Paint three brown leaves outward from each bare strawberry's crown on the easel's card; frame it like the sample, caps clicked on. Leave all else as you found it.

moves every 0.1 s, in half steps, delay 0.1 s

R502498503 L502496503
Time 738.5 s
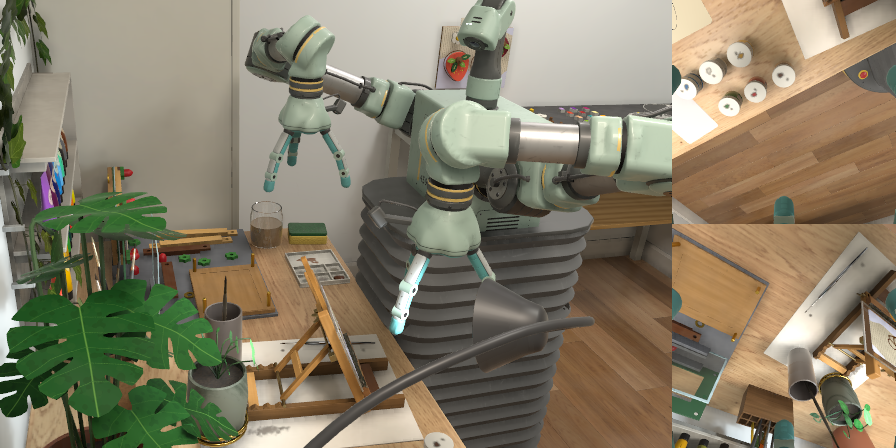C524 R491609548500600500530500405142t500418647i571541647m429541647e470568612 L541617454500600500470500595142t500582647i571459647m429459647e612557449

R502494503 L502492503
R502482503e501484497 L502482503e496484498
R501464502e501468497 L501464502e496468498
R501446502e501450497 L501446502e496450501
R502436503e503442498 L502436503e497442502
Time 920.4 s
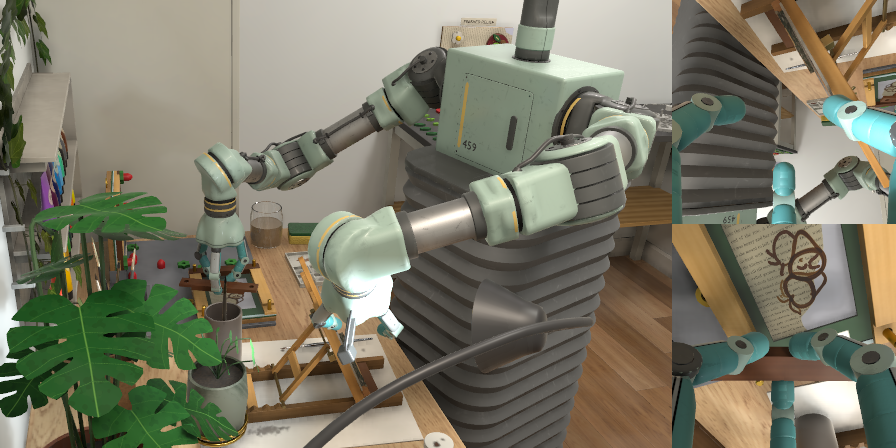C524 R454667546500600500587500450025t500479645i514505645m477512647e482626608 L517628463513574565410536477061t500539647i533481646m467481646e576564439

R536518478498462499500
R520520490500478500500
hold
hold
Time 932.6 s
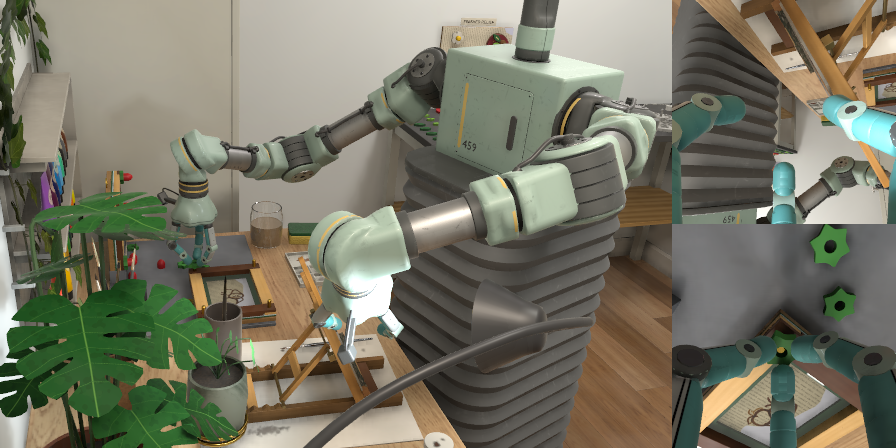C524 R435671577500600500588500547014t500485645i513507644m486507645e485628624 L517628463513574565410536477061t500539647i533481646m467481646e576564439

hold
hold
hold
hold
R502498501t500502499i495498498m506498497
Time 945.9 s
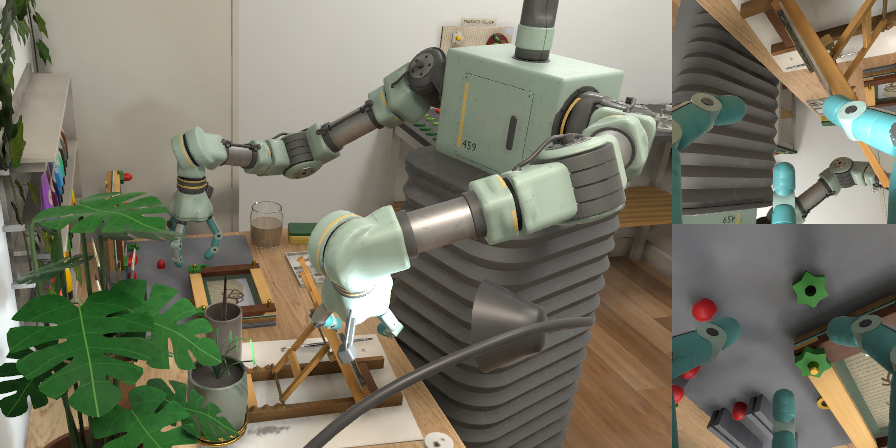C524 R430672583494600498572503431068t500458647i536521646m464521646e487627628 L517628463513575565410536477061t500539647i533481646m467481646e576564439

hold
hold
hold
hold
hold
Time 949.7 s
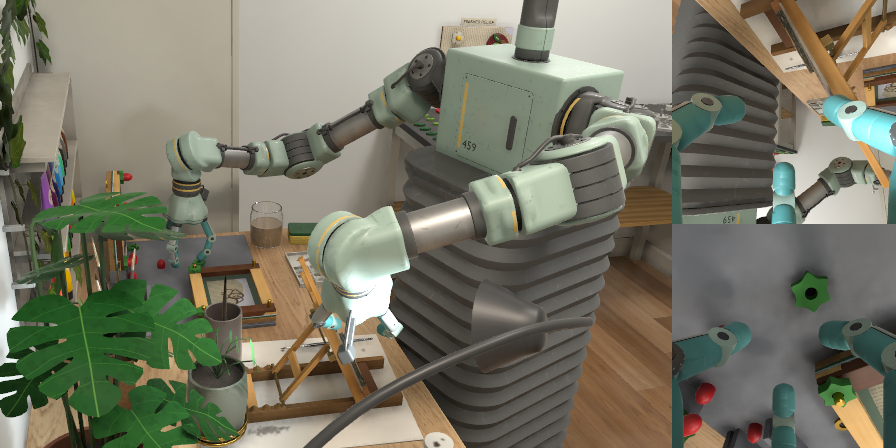C524 R426675588494600498572503430050t500468647i529517646m471517647e487627630 L517628463513575565410536477061t500539647i533481646m467481646e576564439

R539458536503530490500t500506498i493496498m507496498
R542474539502536488500t500501500i499499500m501500500
R533500529501528490500t500505499i496497499m505497499
R520520517500518494500t500507498i492495497m508495497
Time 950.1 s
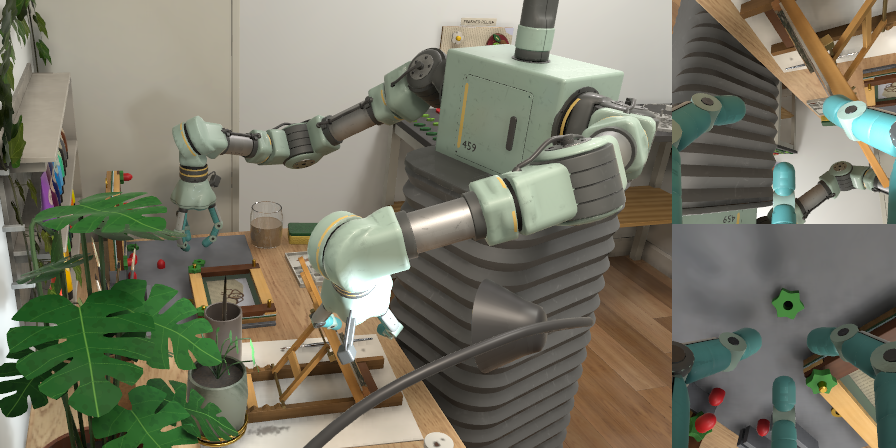C524 R431668593498600499560501420036t500474646i523513645m477513645e486623637 L517628463513574565410536477061t500539647i533481646m467481646e576564439

R511524506t500499500i500500501m500500501
R504512499t500502500i497498500m503498500
Rt500496502i504502502m496502502
Rt500502500i497499499m503498499
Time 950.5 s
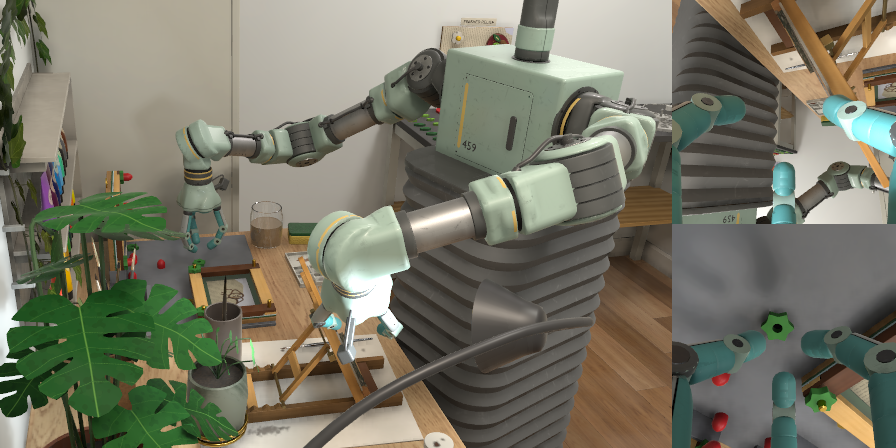C524 R434671595501600499554499416030t500477645i520511645m480511645e488624639 L517628463513575565410536477061t500539647i533481646m467481646e576564439

Rt500498501i502502501m497502501
R501500503m498501501
R498514506500504500500
R496530507500510500500e509522480
R498538508500510500500
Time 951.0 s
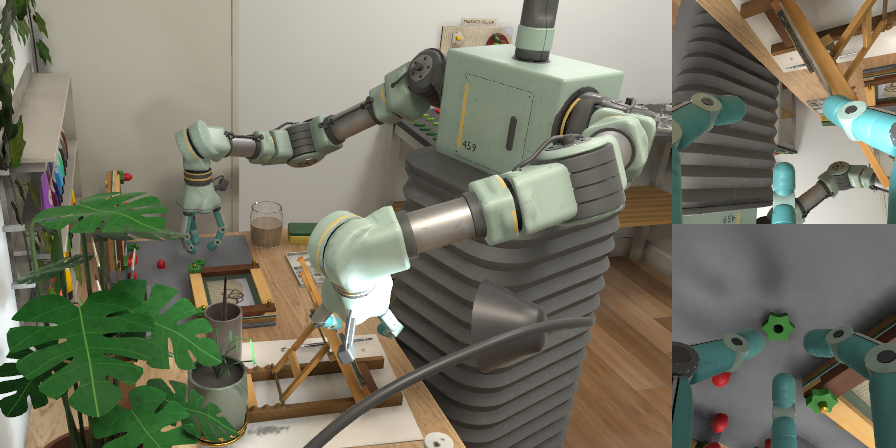C524 R433672595500600500553499415033t500475646i521512646m479512646e488624639 L517628463513575565410536477061t500539647i533481646m467481646e576564439

R499536504
R501530503
R502526501
R504516501
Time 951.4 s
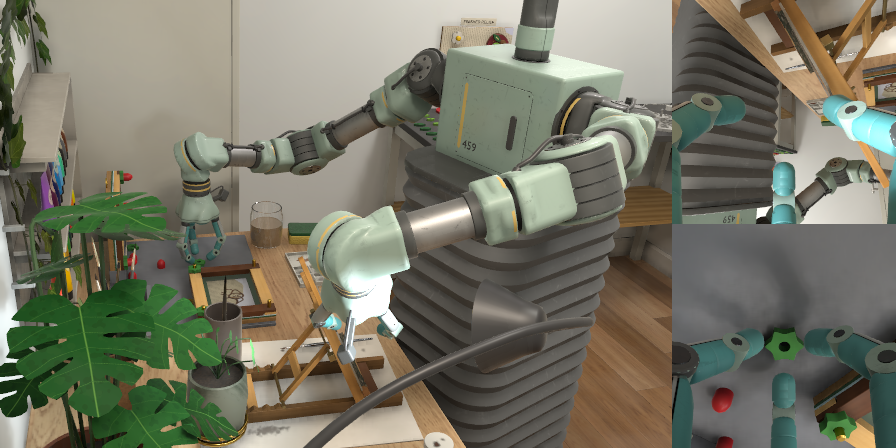C524 R433679596501600499550499413033t500475646i521513646m479512646e490628636 L517628463513575565410536477061t500539647i533481646m467481646e576564439

hold
R502498501
hold
hold
Rt500504500i497498500m503498500
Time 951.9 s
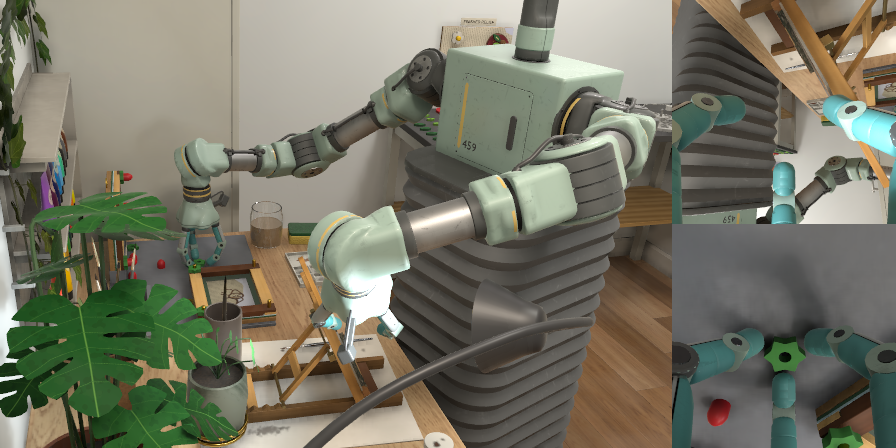C524 R433681596501600500550499413033t500475646i521513646m479512646e491629636 L517628463513575565410536477061t500539647i533481646m467481646e576564439

Rm504498500
R503498499t500505500i497498500m504498500
Rt500505500i496498500m504498500
Rt500502500i496498500m502499500
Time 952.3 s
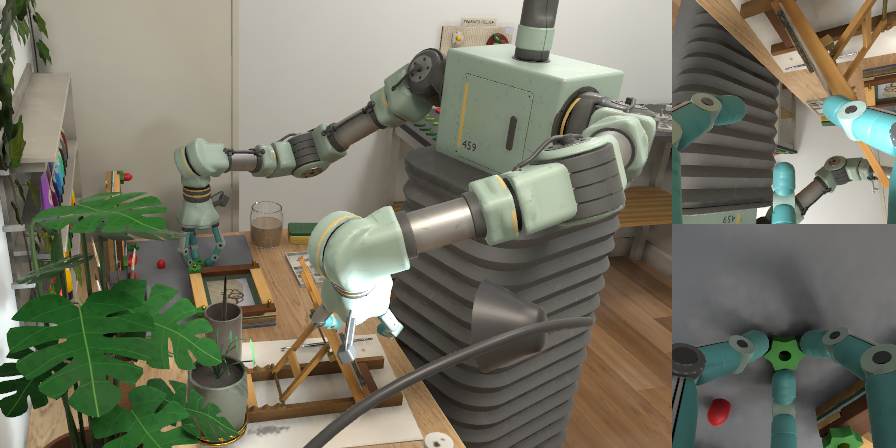C524 R433681596501600500550499413027t500479647i519511646m482511647e491629636 L517628463513575565410536477061t500539647i533481646m467481646e576564439

Rt500503498i496497498m505497498
Rt500507496i491494495m510494495
Rt500511495i487492493m514492493
Ri488493494
hold
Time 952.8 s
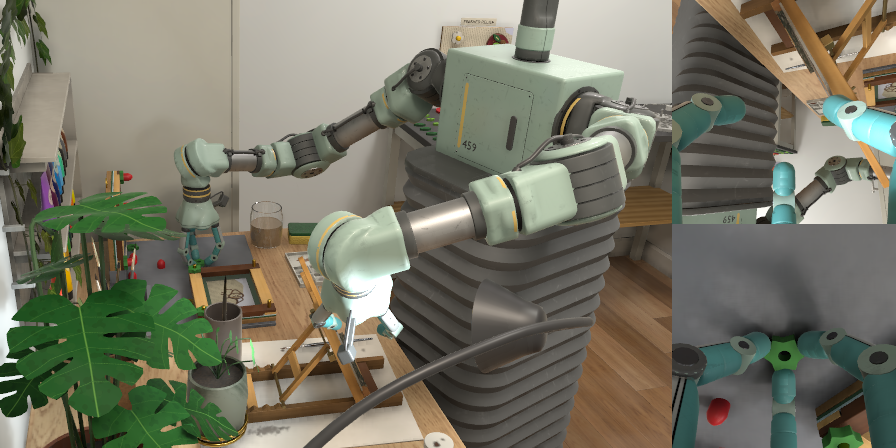C524 R433682596501600499550499413023t500481646i517510646m483509646e491629636 L517628463513574565410536477061t500539647i533481646m467481646e576564439

Rt500509496
hold
R504498501
R504494501
R504492501
R504492501t500504499i495497498m505498498
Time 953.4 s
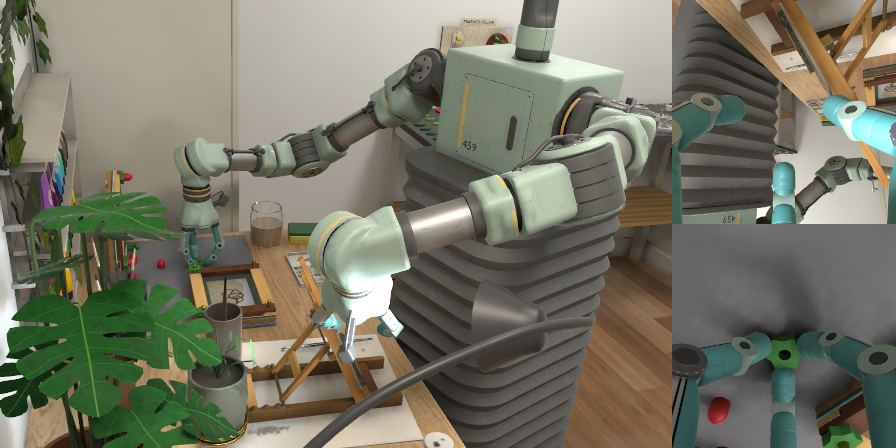C524 R433681596500600499550499413018t500483645i515509645m485508645e491629636 L517628463513574565410536477061t500539647i533481646m467481646e576564439

R502488501t500502499i495498497m505498497
R502478501t500503499i494497497m506497497
R504468501t500504498i493496496m507496496
R509450499t500506498i492496496m508496496
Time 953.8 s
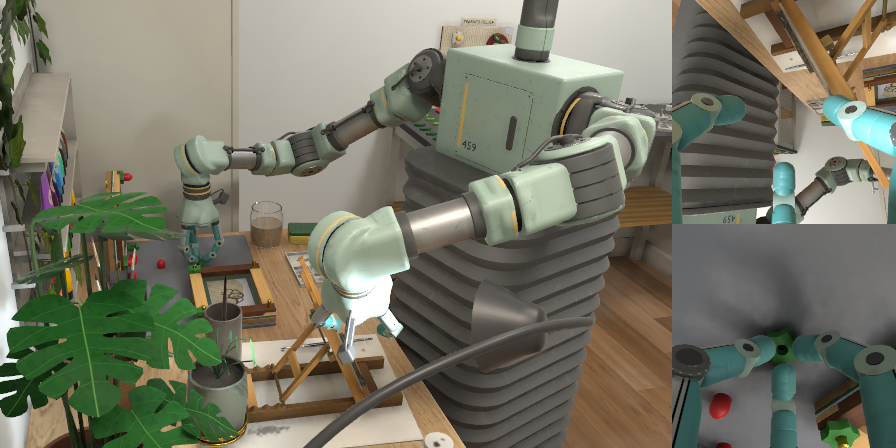C524 R433680596501600500550499413014t500484645i514507644m488507644e490628636 L517629463513574565410536477061t500539647i533481646m467481646e576564439

R520440496
R551442485500498500500t500506497e498480527
R588458474500496500500
R616472466500494500500
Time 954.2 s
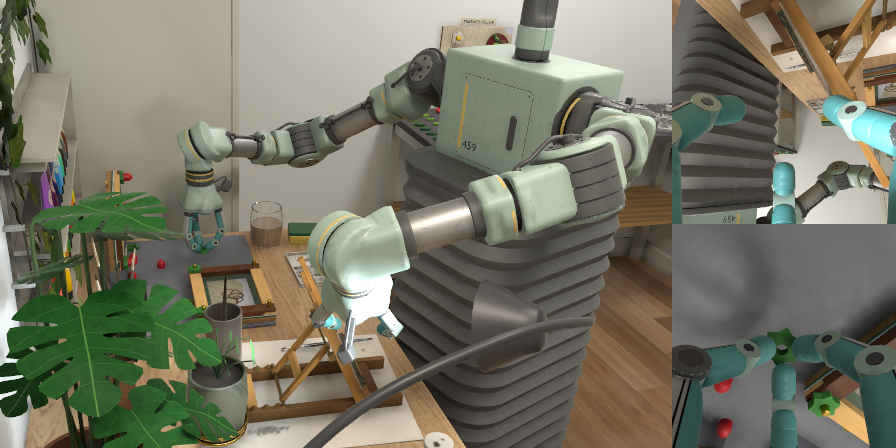C524 R435671595500600500550499413014t500485645i514508644m488507644e489624641 L517628463513574565410536477061t500539647i533481646m467481646e576564439

R627480463501494498500
R625486465499494497500e512494529
R614492467e510500516
R576496478
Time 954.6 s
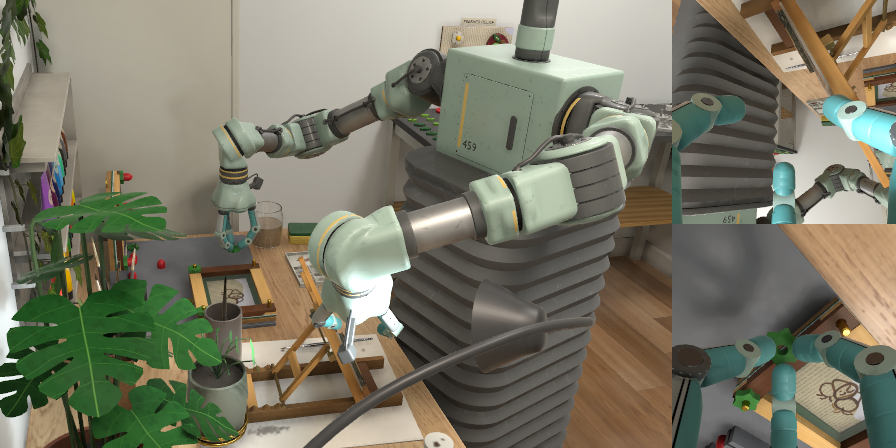C524 R456667589500600500553500415014t500485645i514508644m488507644e492621649 L517628463513575565410536477061t500539647i533481646m467481646e576564439

R539498490
hold
hold
hold
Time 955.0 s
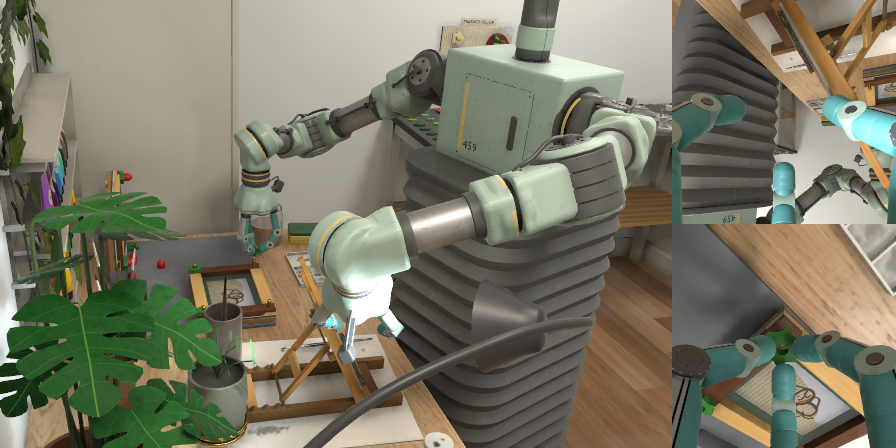C524 R465667586501600499553499415014t500485645i514508644m488507644e493622650 L517628463513574565410536477061t500539647i533481646m467481646e576564439

hold
hold
R501502496
R500506494
R499510491502498501500
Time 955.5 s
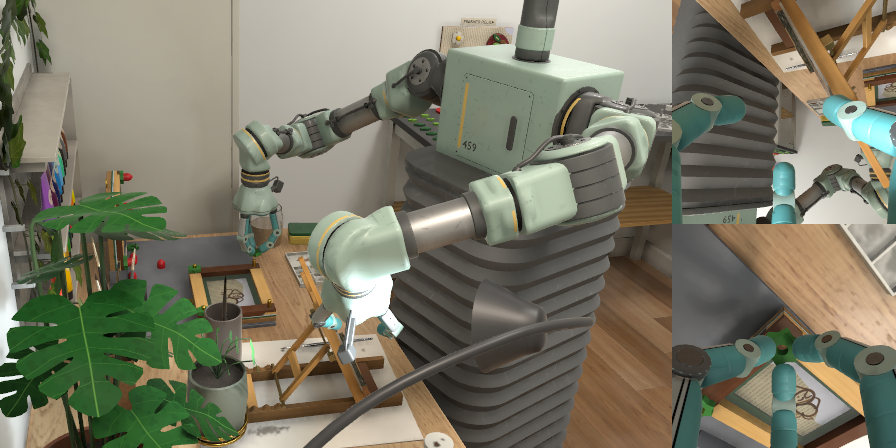C524 R465667586501600499553499416014t500485645i514508644m488507644e493622650 L517628463513575565410536477061t500539647i533481646m467481646e576564439

R500510494
R502510494
R503510499
R502510501
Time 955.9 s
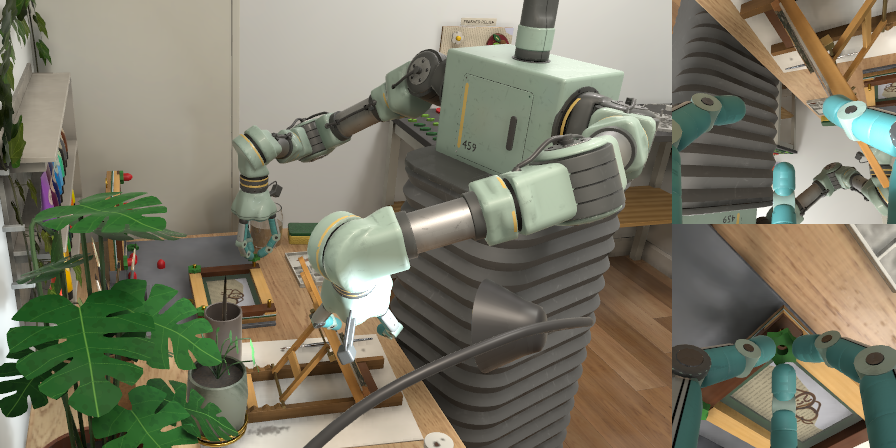C524 R465670585501600500554500416014t500485645i514508644m488507644e493624648 L517628463513574565410536477061t500539647i533481646m467481646e576564439

R502512501
R502514501
R502514501
R502510501
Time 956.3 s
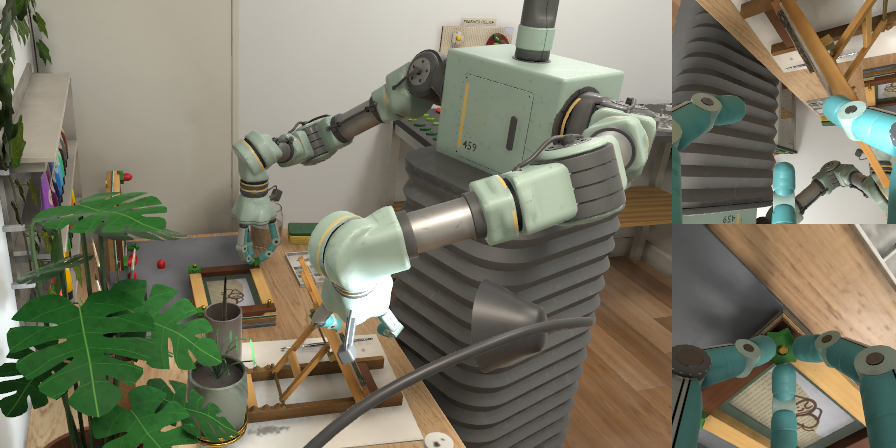C524 R465672585501600500554499416014t500485645i514508644m488507644e494625648 L517628463513575565410536477061t500539647i533481646m467481646e576564439

hold
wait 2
Rm507496496
Rt500501499i496498498m503498498
Rt500494501i504502501m495503501
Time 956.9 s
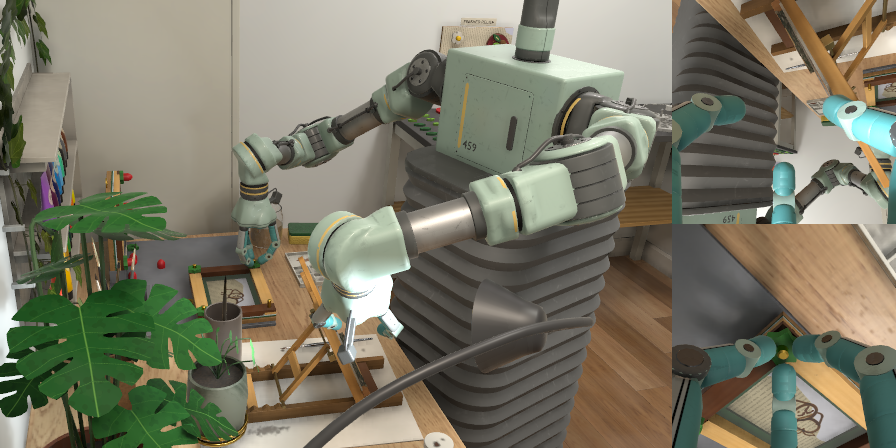C524 R465673585501600500554499416014t500485644i514508644m488507644e495627647 L517628463513574565410536477061t500539647i533481646m467481646e576564439

Rt500489502i509505502m490506502
Ri510506502m489507502
hold
Ri503502501m496502501
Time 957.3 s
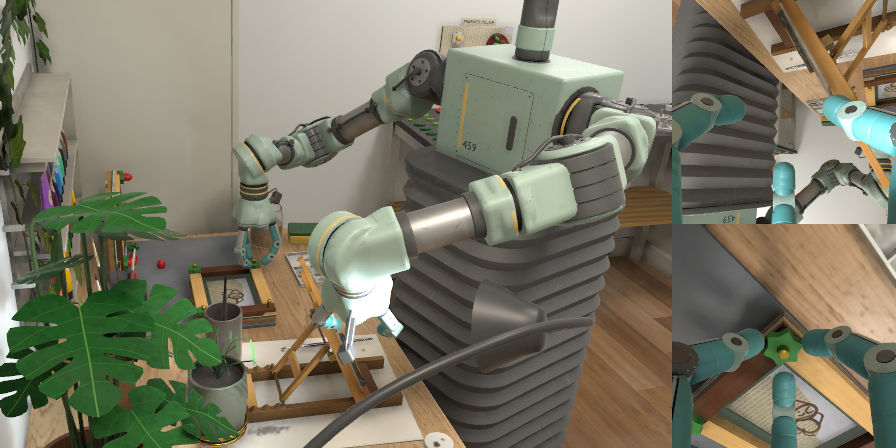C524 R465673585501600500554500416034t500475646i522512646m479512646e495627647 L517628463513574565410536477061t500539647i533481646m467481646e576564439

Rt500499500
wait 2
R502494501
R502476501
R499460502499504502500
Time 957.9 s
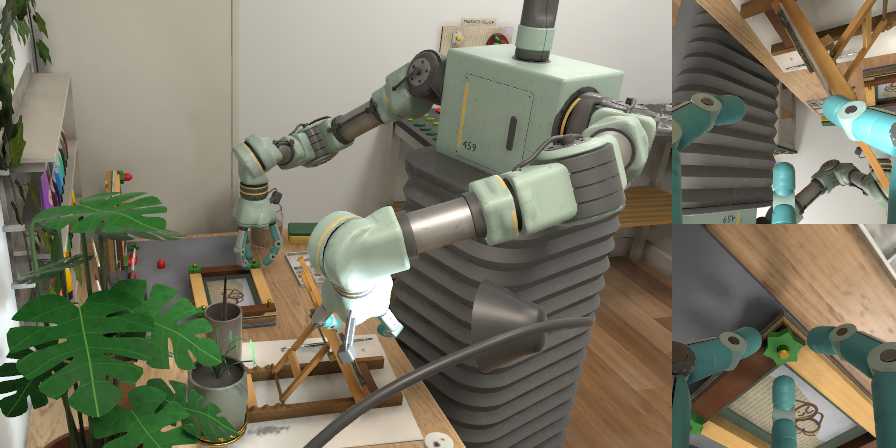C524 R465673585501600500554500416038t500473646i523513647m476514647e495626647 L517628463513574565410536477061t500539647i533481646m467481646e576564439

R482458509492520504500e493482510
R463472517487540506500e507496517
R445488528480556508500e523510520
R437496532480564510500e527514521
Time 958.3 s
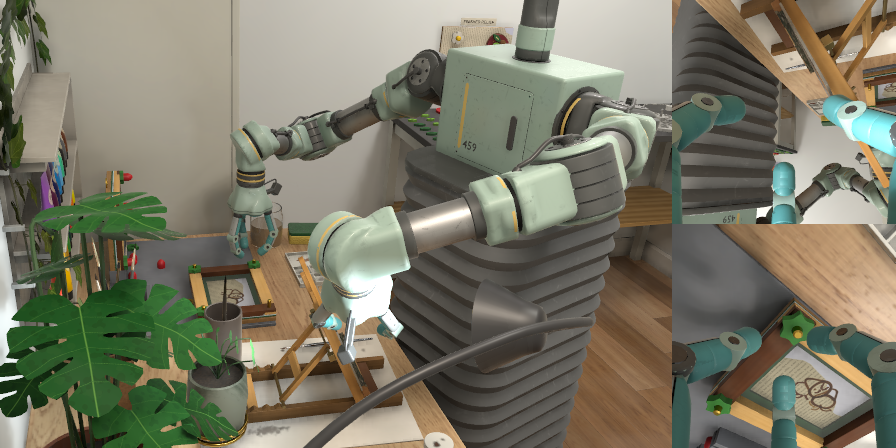C524 R461667586498600495542497409038t500473646i523513647m476514647e494623650 L517628463513574565410536477061t500539647i533481646m467481646e576564439

R435500534477566512500e530520518
R437500532477568512500e530522512
R438500530477568514500e527524507
R438500530479568514500e525526500
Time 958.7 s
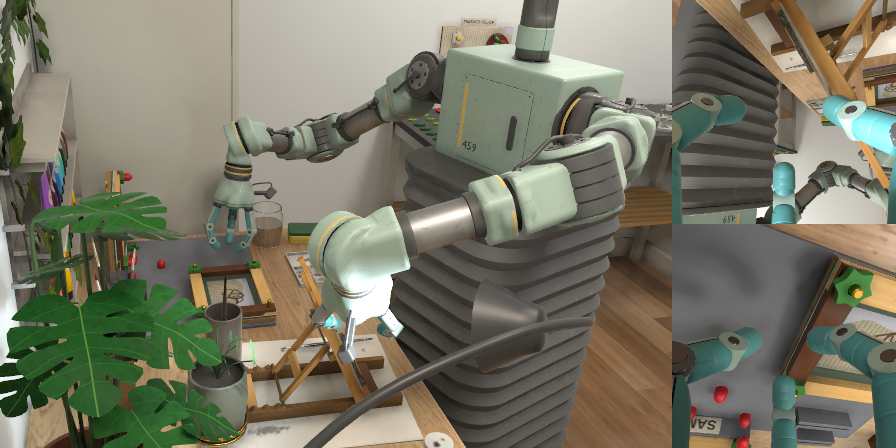C524 R449668592488598485503485401038t500473646i523513647m476514647e499626654 L517628463513574565410536477061t500539647i533481646m467481646e576564439

R436502530479566514500e523528493
R436500530479566512500e521530488
R435498532479566512500e516530482
R438500530479568512500e514532477
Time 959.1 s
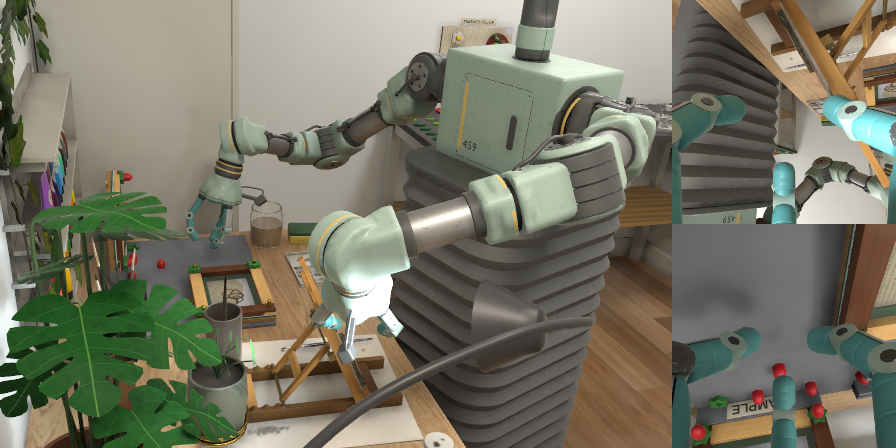C524 R437668597473594480466471411038t500473646i523513647m476514647e503630654 L517628463513575565410536477061t500539647i533481646m467481646e576564439

R438500530479568512500e513532473
R438500530479568514500e509530467
R436500528477566514500e505530459
R436500528479566514500e500528454
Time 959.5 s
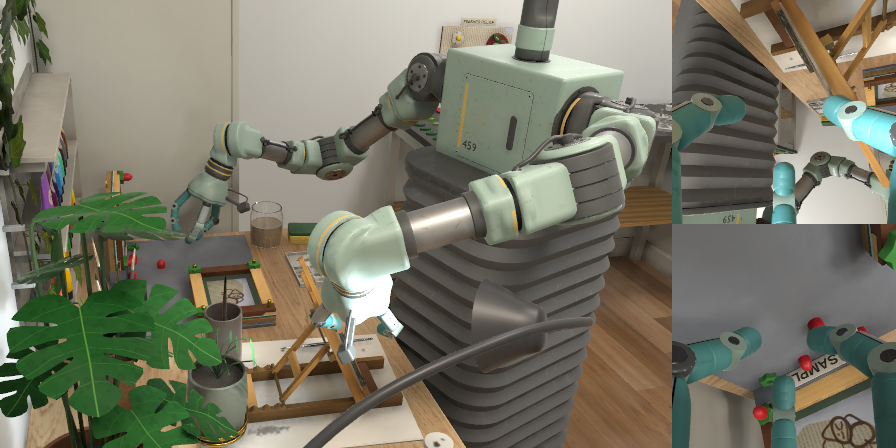C524 R424669603458589482436457436038t500473646i523513647m476514647e506635650 L517628463513575565410536477061t500539647i533481646m467481646e576564439

R436500528479566512500e495526450
R436498528479566512500e490522446
R439502527479564512500
R440506523481558513500
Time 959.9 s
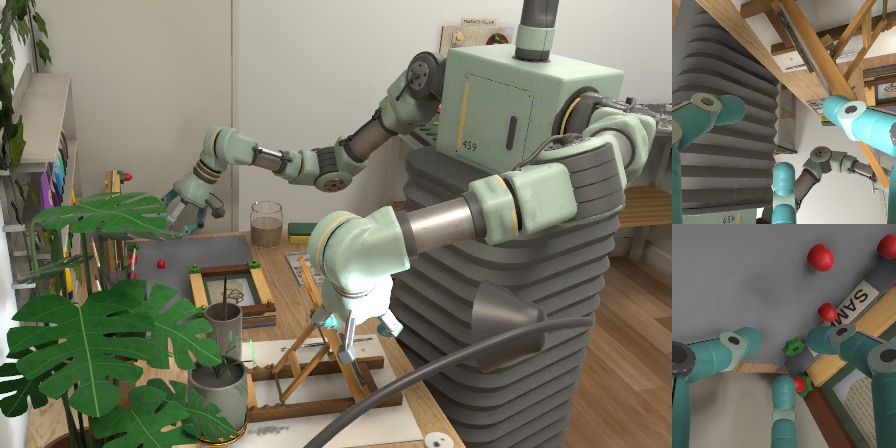C524 R412669608447584490421446472038t500473646i523513647m476514647e506640643 L517629463513575565410536477061t500539647i533481646m467481646e576564439

R446520516487542508500
R455530509492524506500
R472526503497510503500
hold
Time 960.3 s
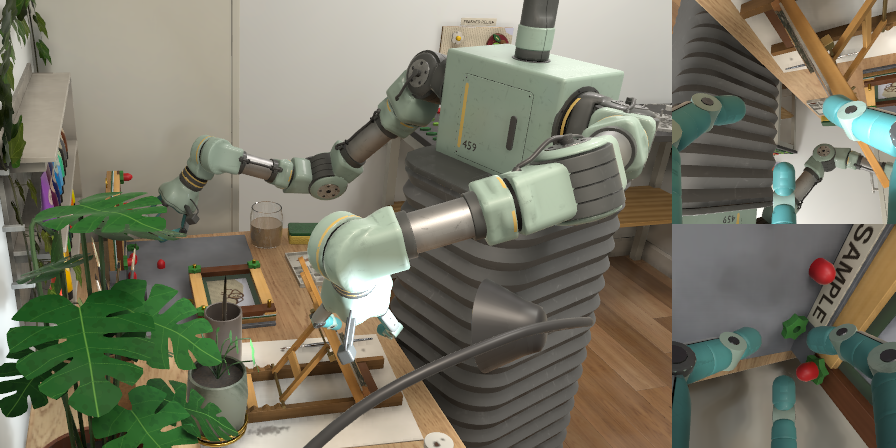C524 R403673611441581497419441496038t500473646i523513647m476514647e503641635 L517628463513575565410536477061t500539647i533481646m467481646e576564439

hold
hold
Rt500504501
Rt500505501
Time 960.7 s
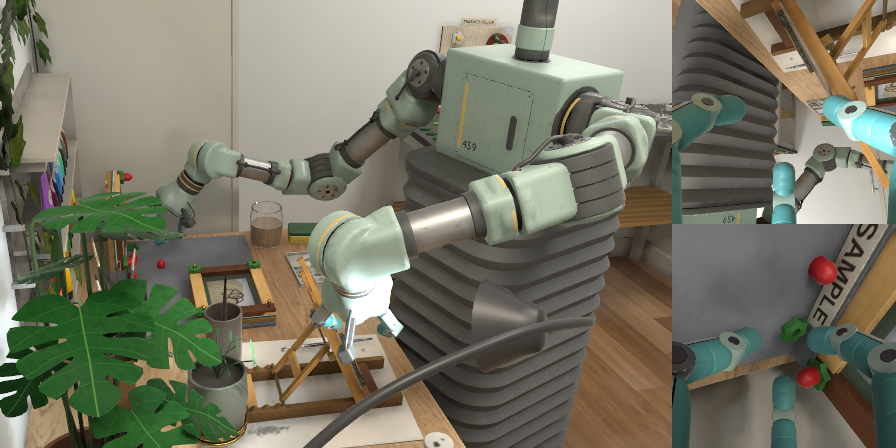C524 R402674611441580497420441497038t500473646i523513647m476514647e502641634 L517628463513575565410536477061t500539647i533481646m467481646e576564439

Rt500512495
Rt500513495
Rt500512494
Rt500511494
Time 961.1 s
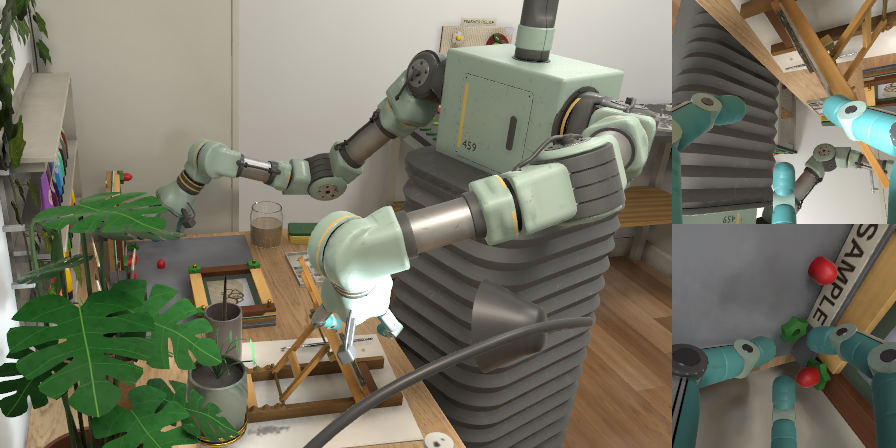C524 R402674611441580497420441496029t500487643i523513647m476514647e502641634 L517628463513575565410536477061t500539647i533481646m467481646e576564439

Rt500510494
Rt500509495
Rt500507496
Rt500507497
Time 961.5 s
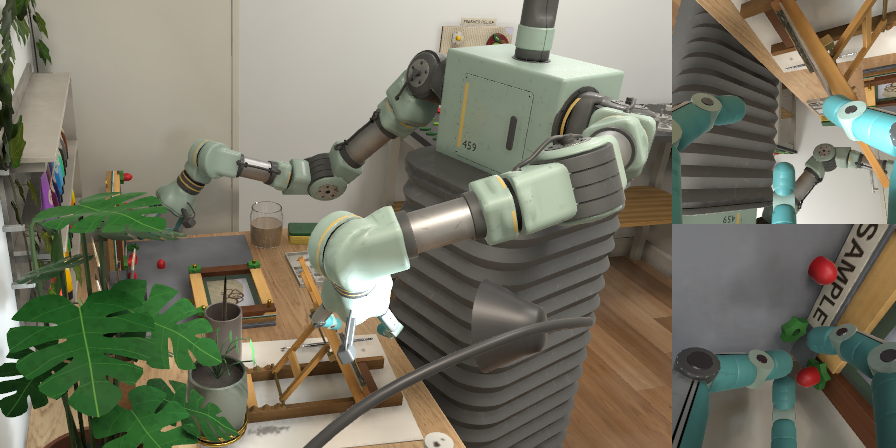C524 R402674611441580497420441496021t500499636i523513647m476514647e502641634 L517628463513575565410536477061t500539647i533481646m467481646e576564439

Rt500507497
Rt500506497
Rt500507495
Rt500509490
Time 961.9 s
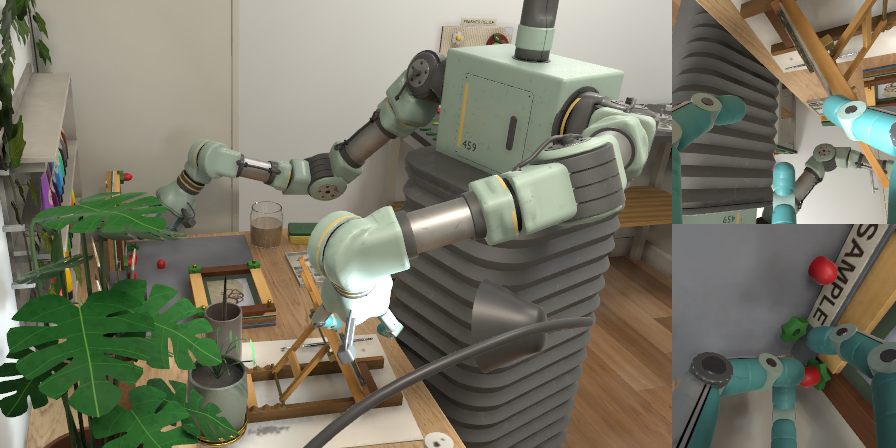C524 R402674611441580497420441496025t500507632i523513647m476514647e502641634 L517628463513575565410536477061t500539647i533481646m467481646e576564439

R496502499t500508494
R488508498t500508494
R482514498t500506495
R482514498t500503496
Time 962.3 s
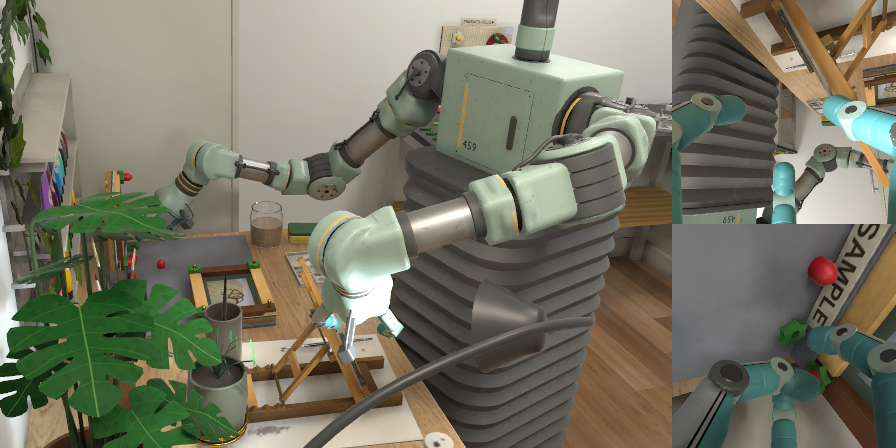C524 R400676611441581497420441496032t500517624i523513647m476514647e502641633 L517628463513575565410536477061t500539647i533481646m467481646e576564439

R484512499t500501498
R487512500t500501498
R490510499t500501498
R492512499500500500500t500501498
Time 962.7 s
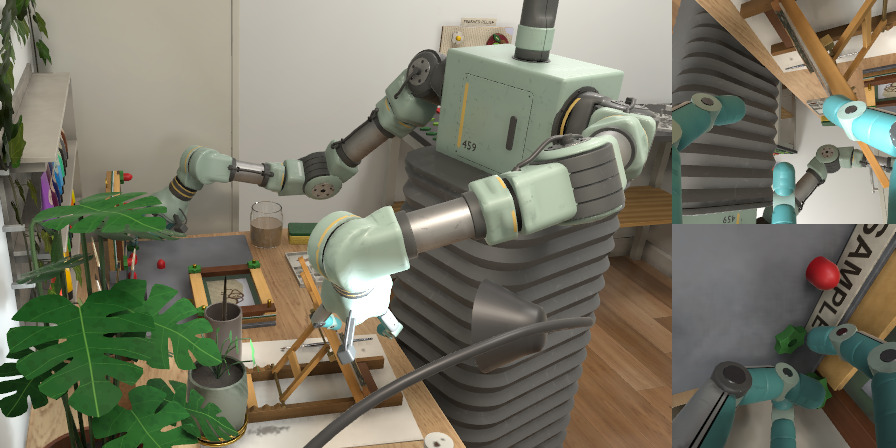C524 R397679611441581497420441496033t500520620i523513647m476512646e500640632 L517628463513575565410536477061t500539647i533481646m467481646e576564439

R490512497t500501498
R490512499t500501498
R492512499t500501498
R494510498t500501498
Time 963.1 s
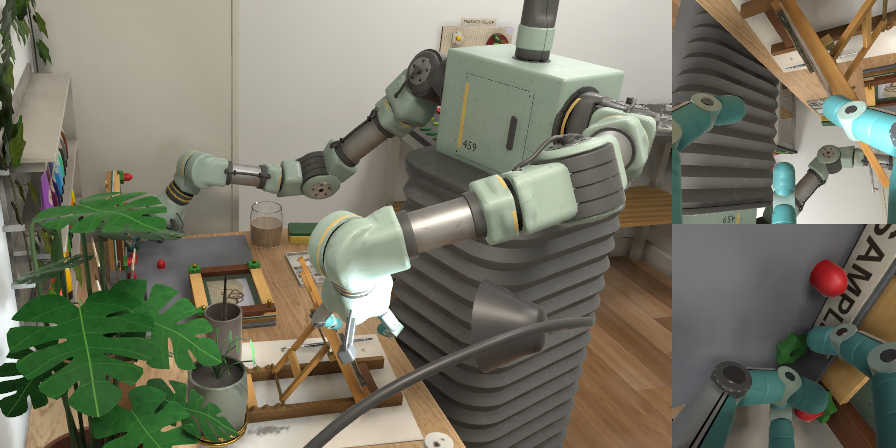C524 R395681610441581497419441497034t500521617i523513647m476510646e498639630 L517628463513575565410536477061t500539647i533481646m467481646e576564439

R496506499t500501497m501503500
Rm502502500
Rt500501498i502503501m502501500
Rt500501500
Rt500500501
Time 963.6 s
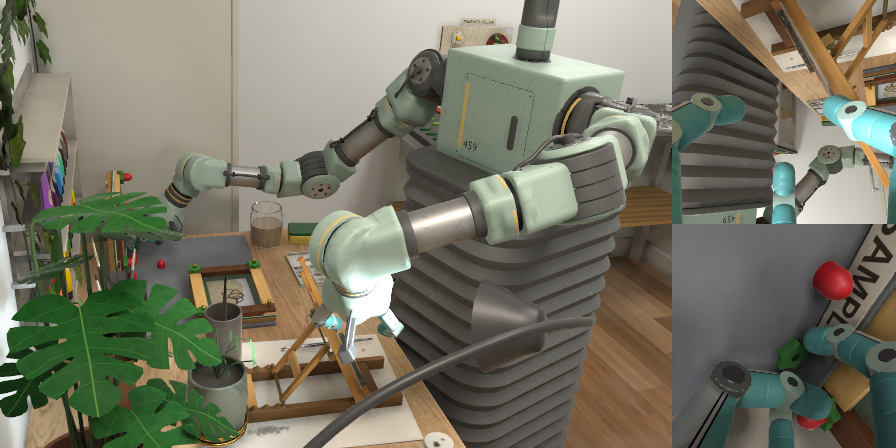C524 R395683611441580497420441497034t500523614i522512646m475511647e498639630 L517628463513575565410536477061t500539647i533481646m467481646e576564439

Rt500500502i498500501m505501501
Rt500500502m505502501
hold
Rt500500499m504503500
Rm503503500
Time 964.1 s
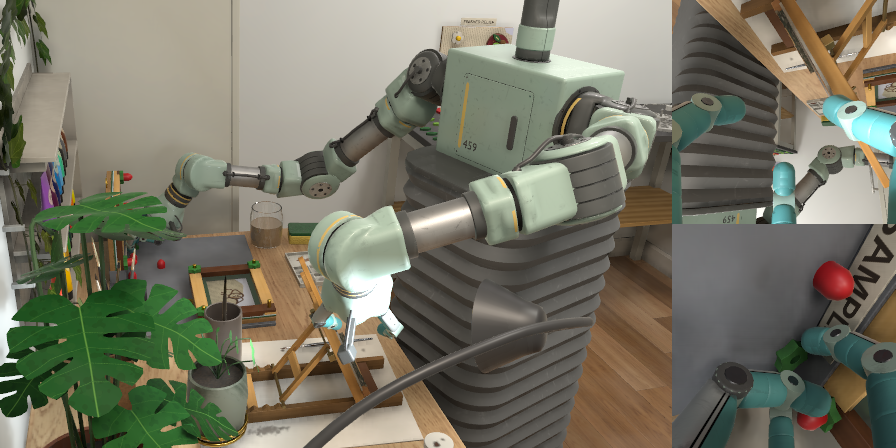C524 R394683611441580497420441497032t500523616i521510647m476510648e498639630 L517628463513575565410536477061t500539647i533481646m467481646e576564439

Ri501501501
Rt500500501m502504500
hold
hold
hold
